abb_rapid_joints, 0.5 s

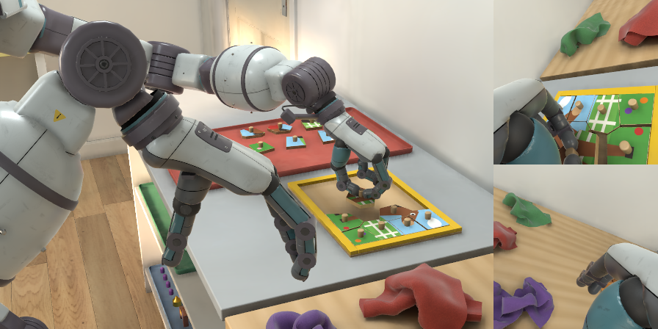R joints 63 54 -8 118 53 -98 27, 682 -398 263, 0 0 -100, 100 0 0, 119, tips 21 -14 152, 30 130 154, 6 130 155. L joints 81 43 -55 93 50 -60 19, 848 189 41, 5 -1 -100, -92 39 -5, 0, tips 24 -44 133, 27 -71 135, 9 -56 79. Torso joints 410. Base. Camera 787 -1025 654, -13 90 -41, 99 12 -4
T_ROB_R: MoveAbsJ [62.9,53.7,-7.6,118.5,52.8,-97.9,27.2], vmax, fine, tool0;
T_ROB_R: g_MoveTo 119.0;
T_ROB_R: Set_thumb [21.3,-13.5,151.9];
T_ROB_R: Set_index [30.0,129.6,153.6];
T_ROB_R: Set_middle [5.7,130.2,154.5];
T_ROB_L: MoveAbsJ [80.8,42.8,-54.8,93.1,50.3,-59.5,19.3], vmax, fine, tool0;
T_ROB_L: g_MoveTo 0.0;
T_ROB_L: Set_thumb [23.6,-44.2,132.6];
T_ROB_L: Set_index [27.1,-71.0,134.8];
T_ROB_L: Set_middle [8.8,-56.2,78.9];
Set_torso [410.2];
Set_base [0.0,0.0,0.0];

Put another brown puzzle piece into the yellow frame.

T_ROB_R: MoveAbsJ [62.8,53.7,-7.5,118.5,52.8,-97.8,27.2], vmax, fine, tool0;
T_ROB_L: MoveAbsJ [80.0,41.5,-55.0,91.7,48.3,-58.0,19.9], vmax, fine, tool0;
T_ROB_L: Set_thumb [25.0,-52.5,129.2];
T_ROB_L: Set_index [28.2,-63.0,131.1];
T_ROB_L: Set_middle [8.8,-56.3,79.0];
